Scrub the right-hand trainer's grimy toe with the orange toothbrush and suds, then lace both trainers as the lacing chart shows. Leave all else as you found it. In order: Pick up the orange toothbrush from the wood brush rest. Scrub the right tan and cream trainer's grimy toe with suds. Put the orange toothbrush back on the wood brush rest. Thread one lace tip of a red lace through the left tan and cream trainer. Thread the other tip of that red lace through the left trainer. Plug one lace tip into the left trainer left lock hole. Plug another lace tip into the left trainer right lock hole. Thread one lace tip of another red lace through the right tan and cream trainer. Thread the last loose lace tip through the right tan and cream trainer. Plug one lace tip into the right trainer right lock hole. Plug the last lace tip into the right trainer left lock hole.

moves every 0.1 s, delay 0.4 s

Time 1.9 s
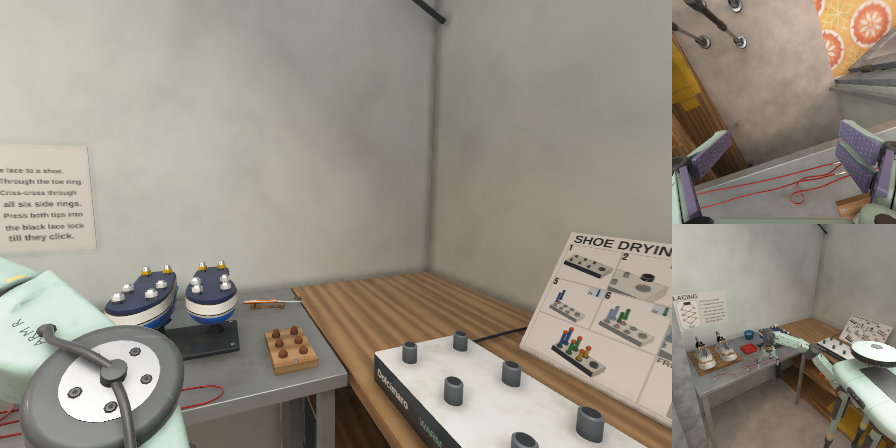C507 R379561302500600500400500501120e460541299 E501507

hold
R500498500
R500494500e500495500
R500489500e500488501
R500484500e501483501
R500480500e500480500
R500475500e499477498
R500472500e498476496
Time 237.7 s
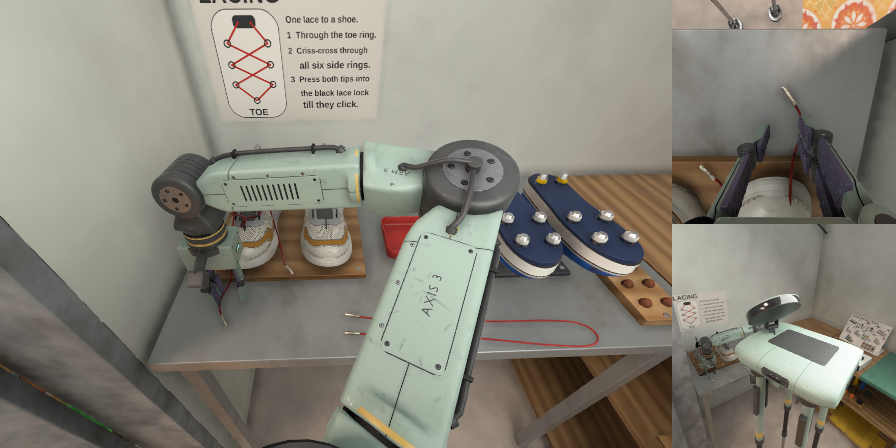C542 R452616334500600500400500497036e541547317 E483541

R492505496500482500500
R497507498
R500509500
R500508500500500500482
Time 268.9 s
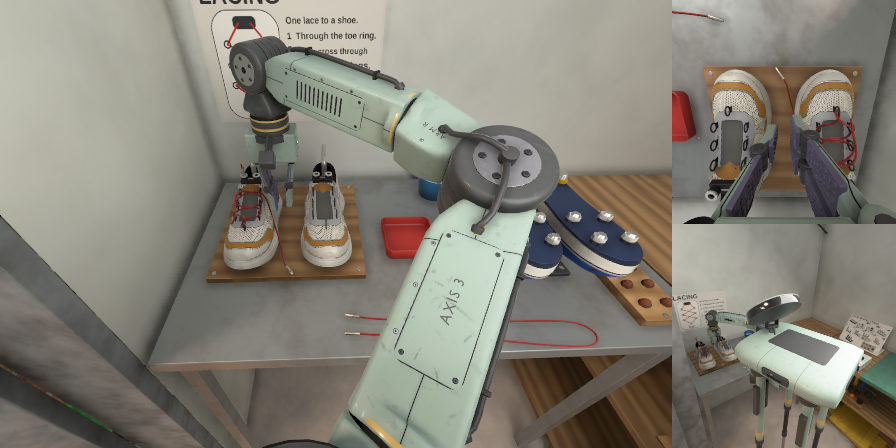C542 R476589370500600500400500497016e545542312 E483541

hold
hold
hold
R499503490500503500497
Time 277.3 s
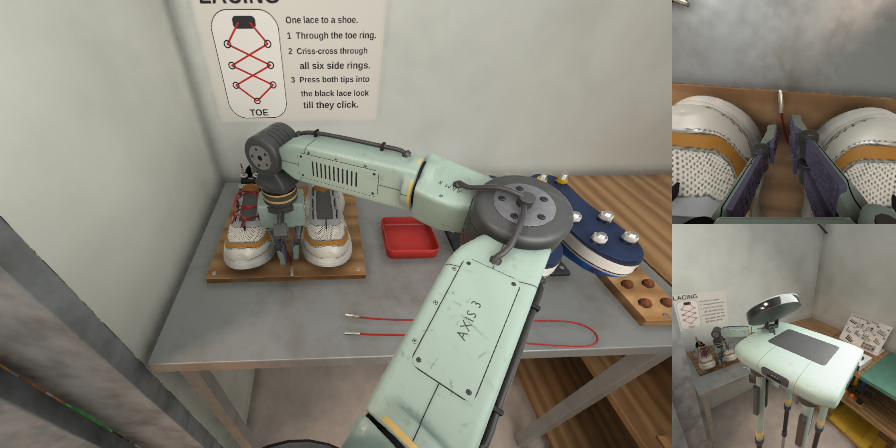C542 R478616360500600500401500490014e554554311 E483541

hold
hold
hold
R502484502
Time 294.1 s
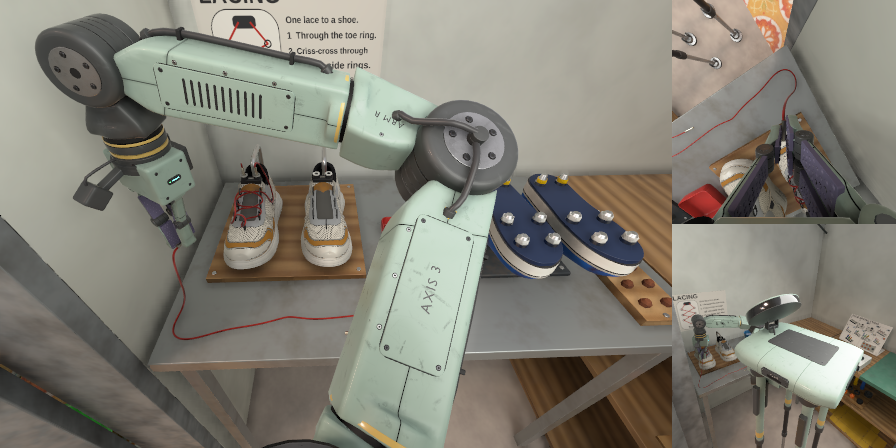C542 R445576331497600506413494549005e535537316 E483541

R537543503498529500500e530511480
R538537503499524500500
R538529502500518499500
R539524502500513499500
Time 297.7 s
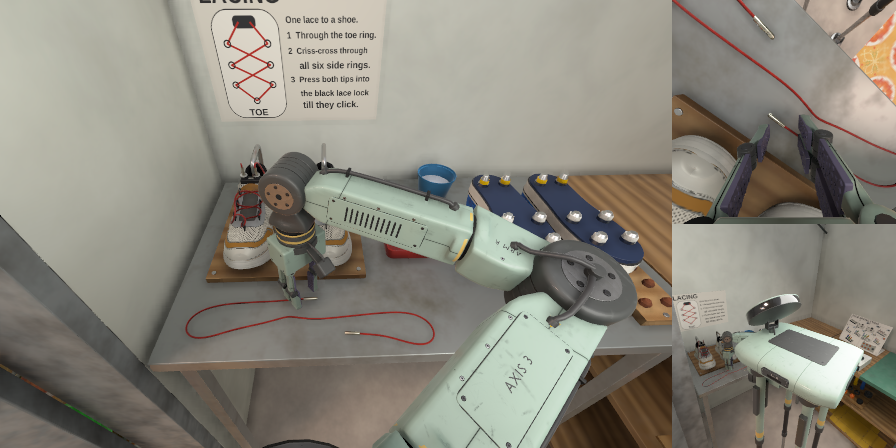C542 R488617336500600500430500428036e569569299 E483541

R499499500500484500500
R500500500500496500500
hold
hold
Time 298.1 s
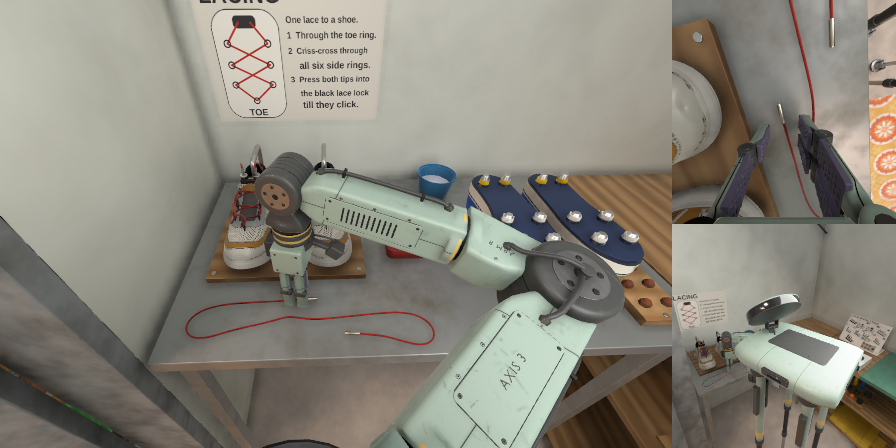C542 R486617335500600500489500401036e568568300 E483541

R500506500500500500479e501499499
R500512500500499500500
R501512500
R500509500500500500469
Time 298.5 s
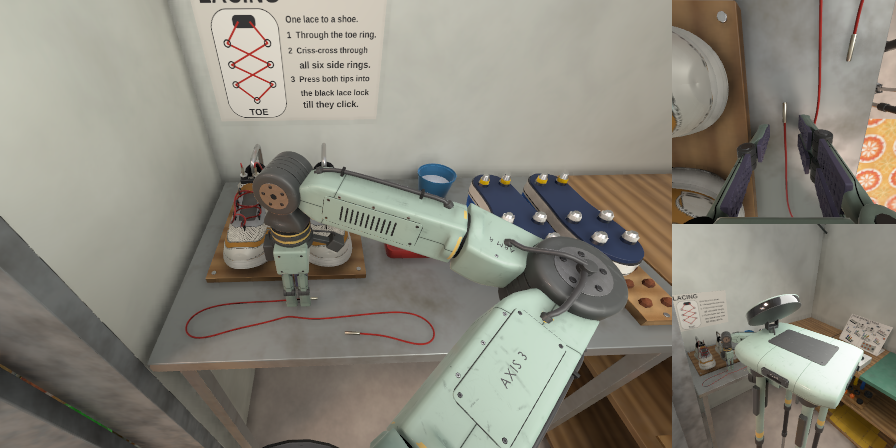C542 R486616335500600500504500400036e568568300 E483541

R500505500
R500502500
hold
hold
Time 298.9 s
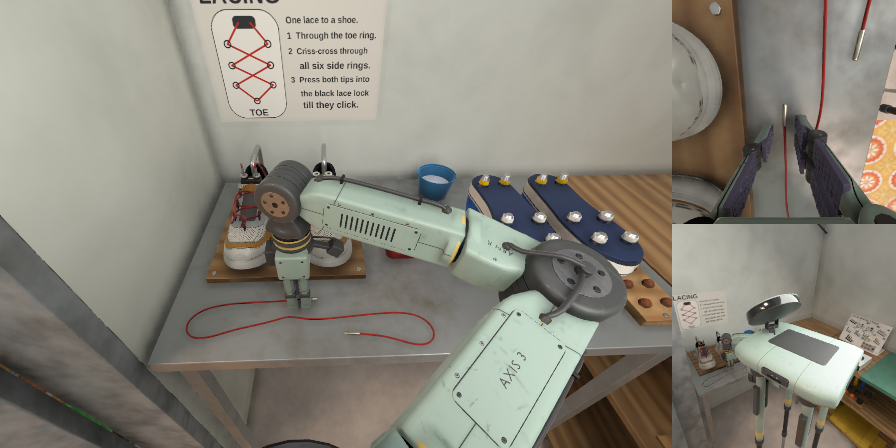C542 R486620335500600500504500400023e569569300 E483541

hold
R500501500
hold
hold
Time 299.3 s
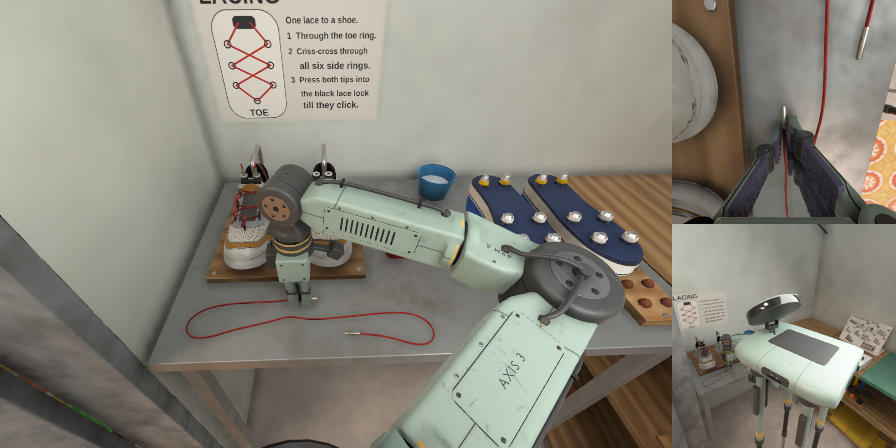C542 R486621335500600500504500400005e569570300 E483541

R500483502
R501463504
R503448504500499500500e497460495
R504442505500498500500e496450491
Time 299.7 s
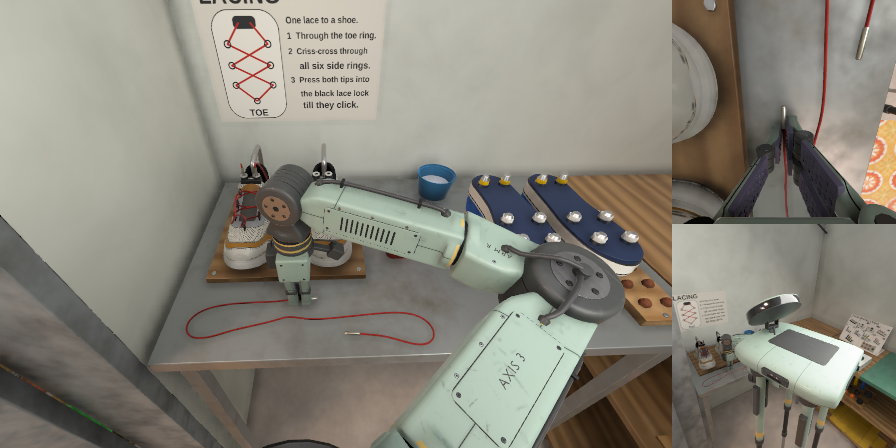C542 R486621335500600500504500400005e569570300 E483541

R506441512501497498500e492458495
R509446522503497497500e489470500
R510460537507498495500e486477505
R511474548510498493500e484482509
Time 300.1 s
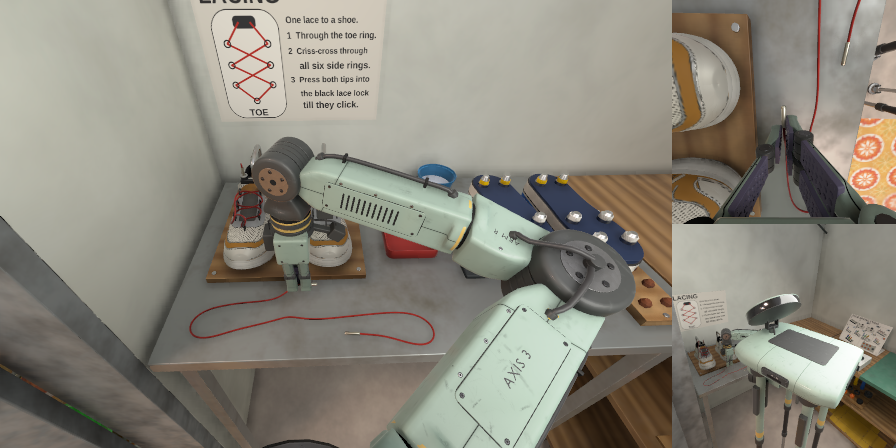C542 R487608337500600500505500400005e568562299 E483541

R510486553512498491500e483486512
R507497549512499491500e484491512
R499512531510499493500e490498509
R491526511508499495500
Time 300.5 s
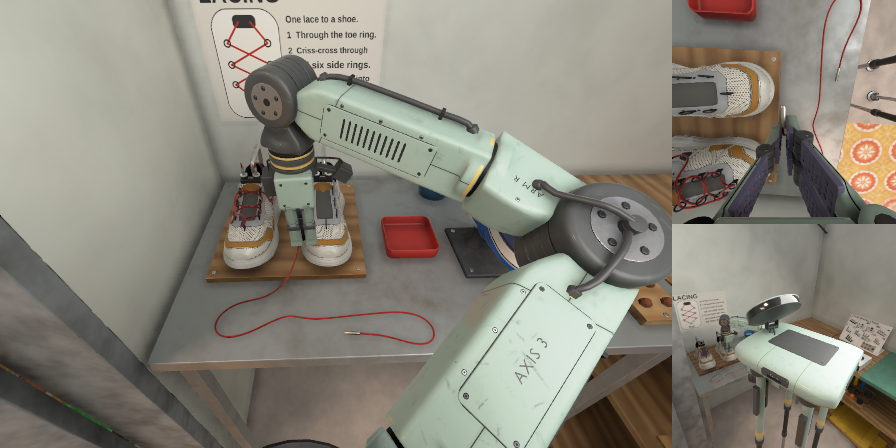C542 R490586346504600505508505400005e564547299 E483541

R488533500507499496500
R488533497505500496500
R493527499503500498500
R497520502
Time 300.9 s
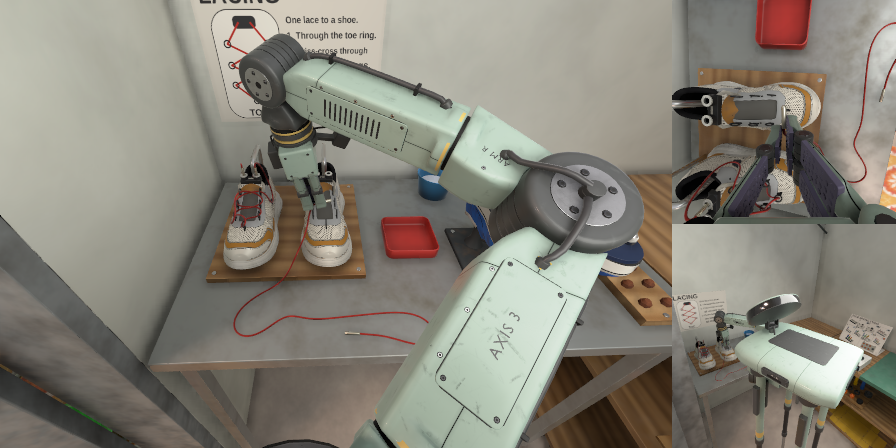C542 R493584364515597520512518402005e557543303 E483541

R500510502e501503500
hold
hold
R500500500
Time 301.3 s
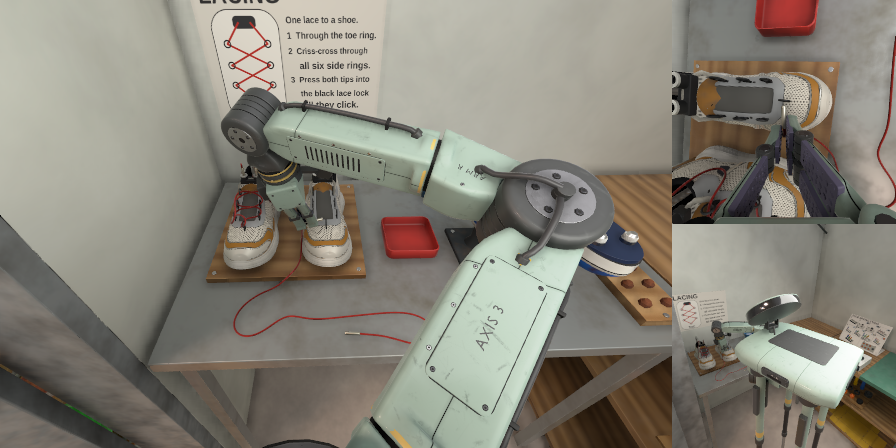C542 R488596364520594527513525404005e556547306 E483541

R501500500
R504500500
R507499501
R508499501500501498500
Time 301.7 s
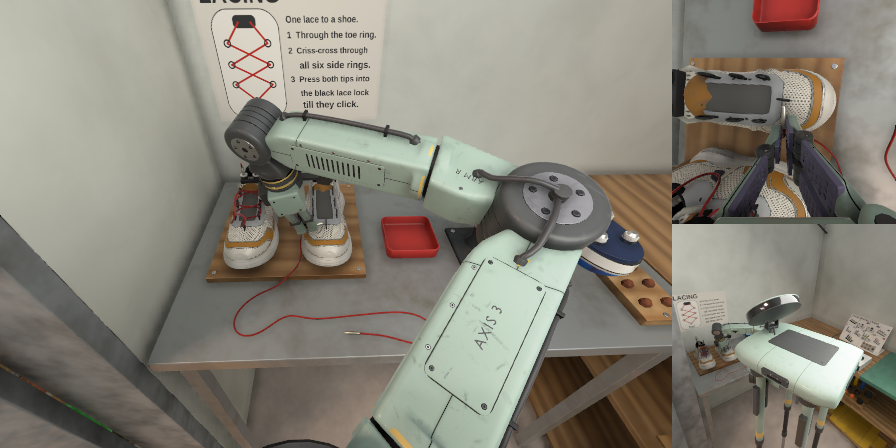C542 R488600365520594528513525404005e556548306 E483541

R507501501500502496500
R505504500500503491500
R503506500499505487510
R501505500499504490506
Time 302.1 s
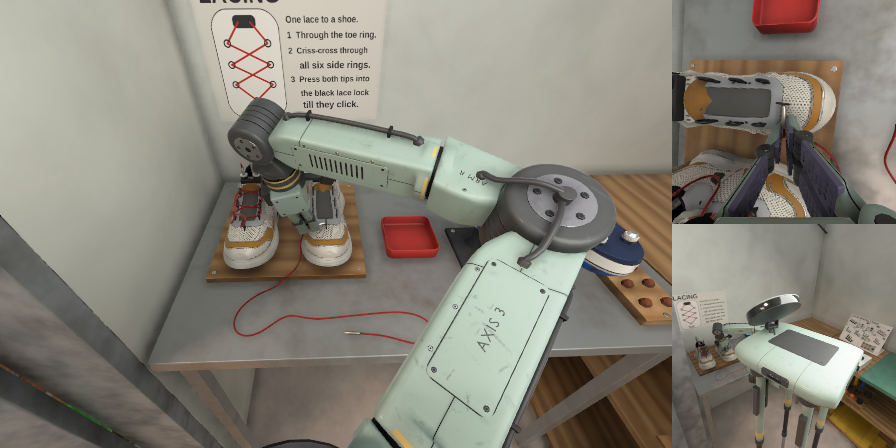C542 R490600365520594528514525404005e557548306 E483541

hold
R501501501
R501499501500500501508
R497490498
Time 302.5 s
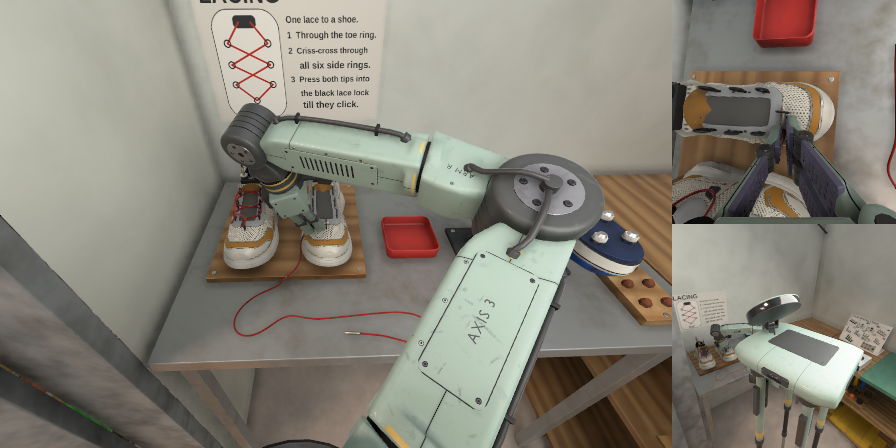C542 R492600365529592527513524404005e553545308 E483541

R493482495e495488498
R494485495
R498494498
hold
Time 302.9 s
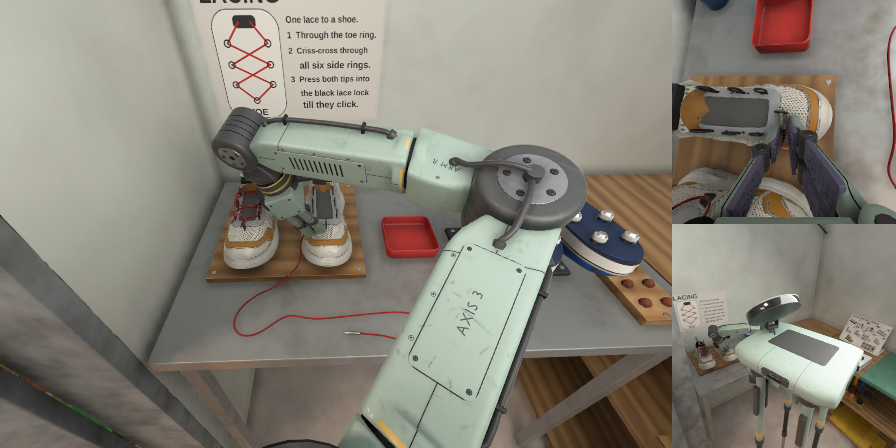C542 R492601365535590525512523403013e551544309 E483541

hold
R496505500500501497495
R493510500500501495500
R492513500500501495500
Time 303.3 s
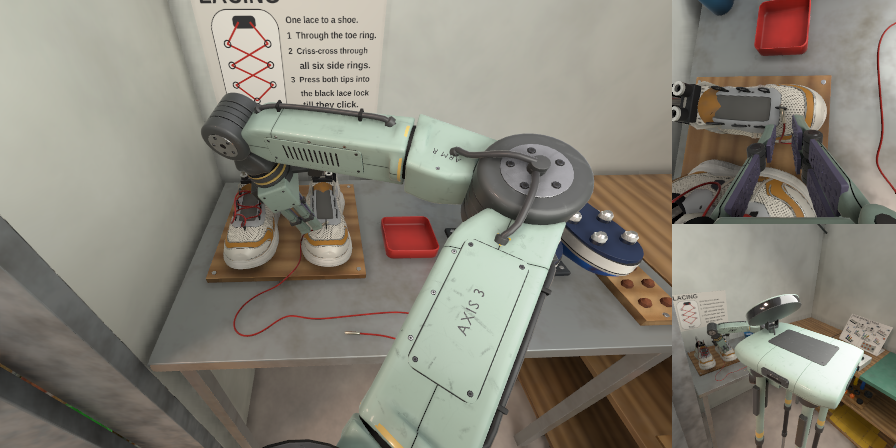C542 R490595364535590526512523403020e550541308 E483541

R493512500500502496500
R497510501500501497500
R501508502
R503506502
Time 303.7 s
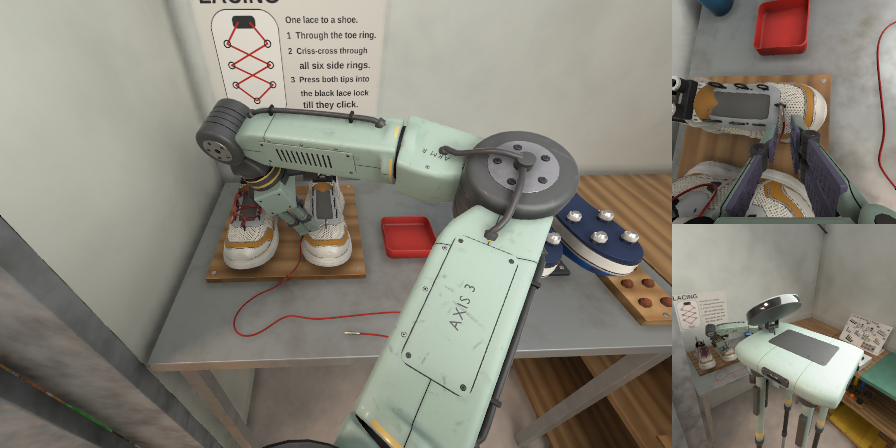C542 R488598364538589525512522403015e547541311 E483541

R504506501500500500485
hold
hold
R501502500
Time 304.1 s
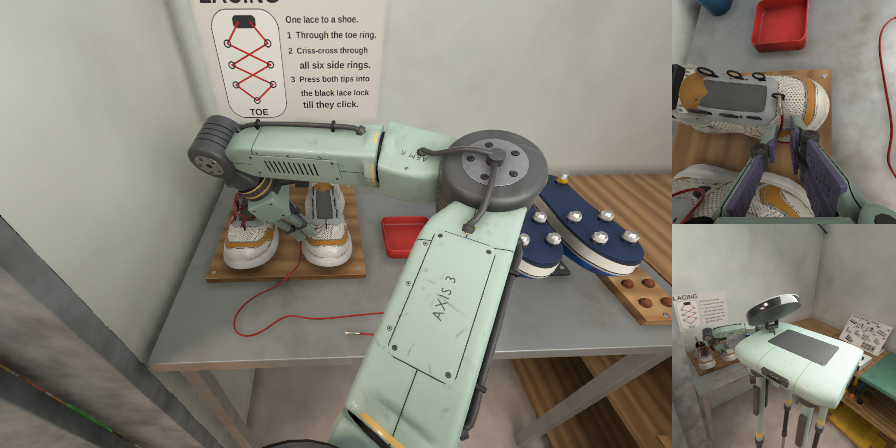C542 R487602364542587525511522403015e544543313 E483541

hold
hold
hold
hold
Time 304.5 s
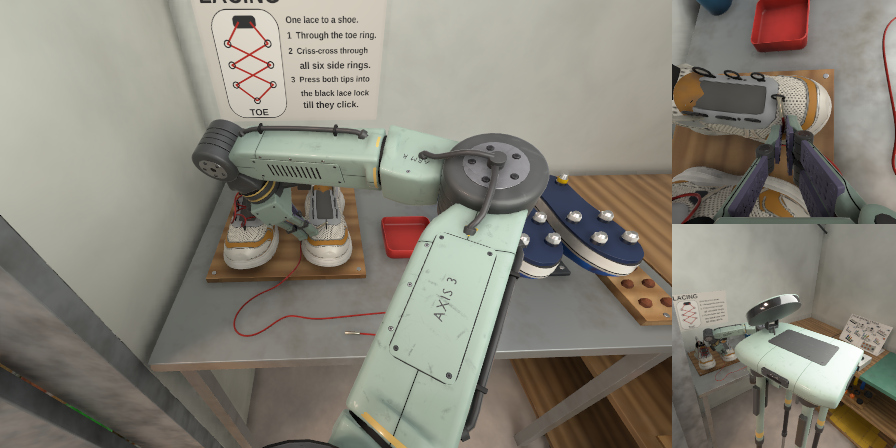C542 R488603364543587525511522403003e545543313 E483541

R502499500500500502500
R504496501500499505500
R505494502500498506500
R505494501500498506500
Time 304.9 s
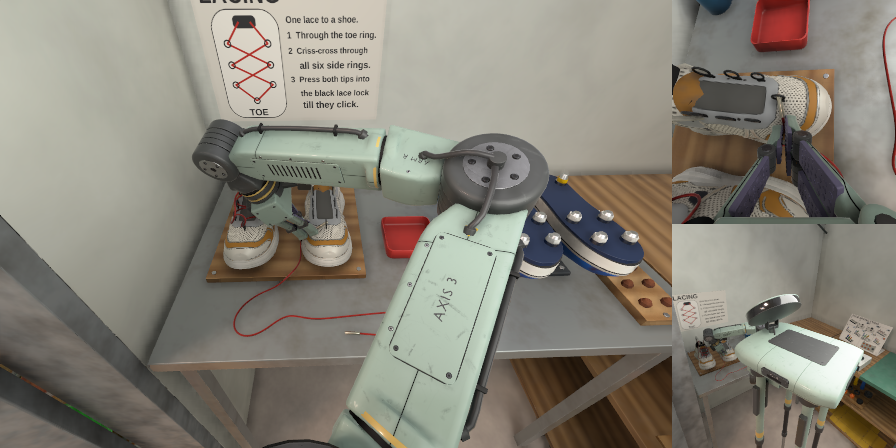C542 R488603364542587525511522403002e545543313 E483541

R504495501500498507500
R504495501500498509500e516504489
R505495501499498510500e519506487
R505495501499497511500e520509487
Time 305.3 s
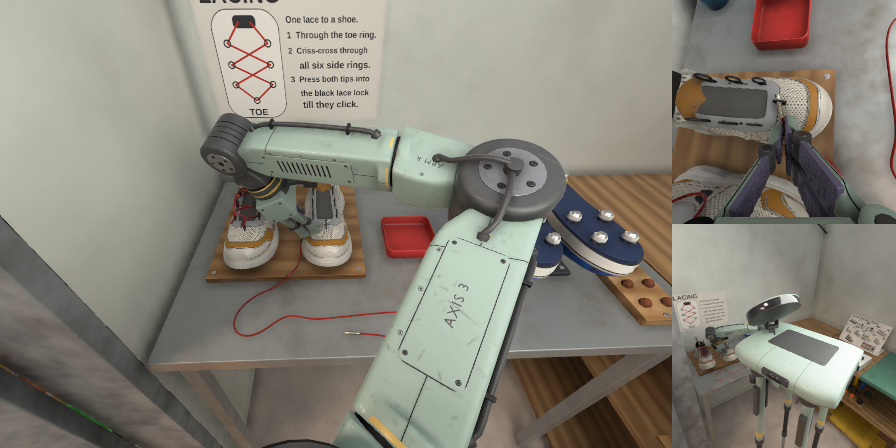C542 R489602365537589525511523403002e548544311 E483541

R504495502500497512500
R503495502500497511510
R502497501500498507500
hold
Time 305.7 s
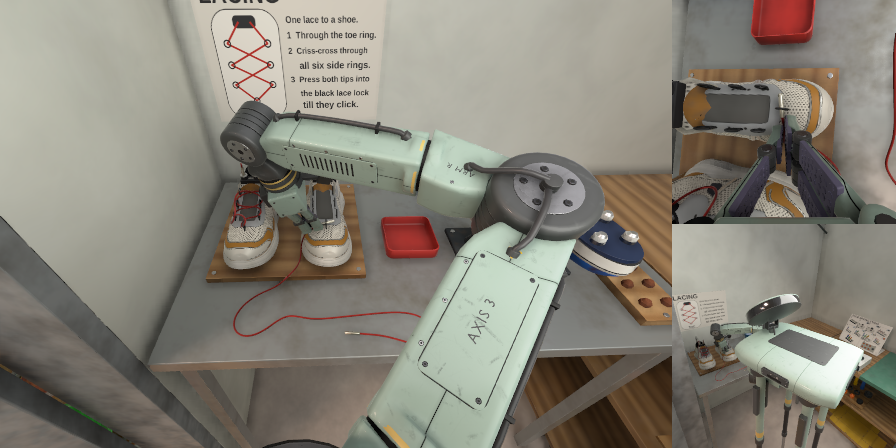C542 R491600365525593526512524403002e555546307 E483541

hold
R500499499500500500518
R499489496
R498480494
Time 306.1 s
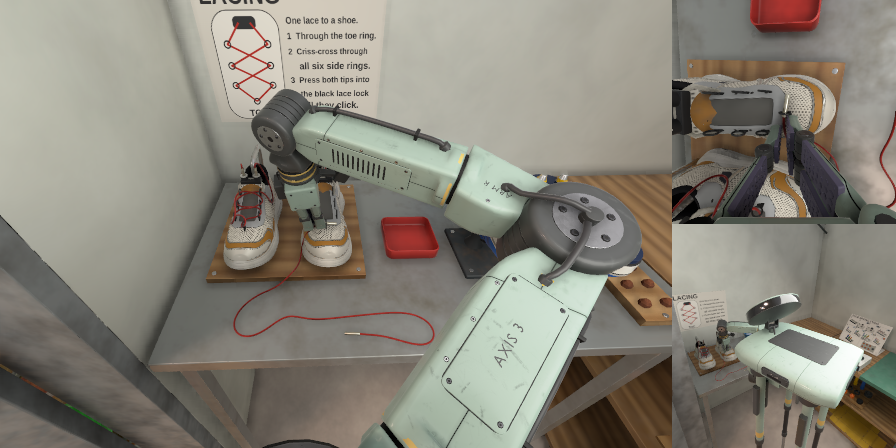C542 R492598366510596526512525404009e562551302 E483541

R498484495
R499494498
hold
hold
